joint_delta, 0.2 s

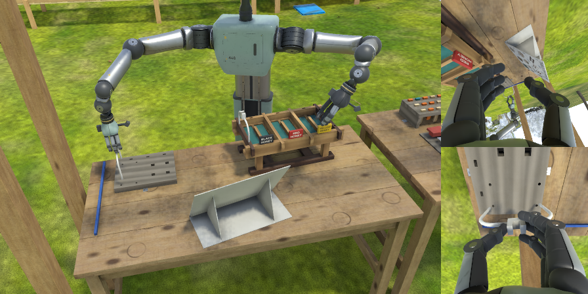R joints 97 54 -121 58 -71 18 67, 569 -548 207, -1 2 -100, 88 48 0, 27, tips 0 -20 145, 23 15 145, 0 25 147, -23 14 145. L joints 131 95 -116 111 -77 25 -68, 451 412 383, 29 -50 -81, 95 8 29, 34, tips 0 27 145, 23 -25 147, 0 -25 147, -23 -25 147. Torso joints 829. Base. Camera 1858 384 1251, -77 -24 -59, -26 97 -6

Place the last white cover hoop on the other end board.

R575529502601450478456485t500509497i500499499m500486496r500499500 L500501500500500500499501t500500500i500501500m500501500r500501500 B500500500
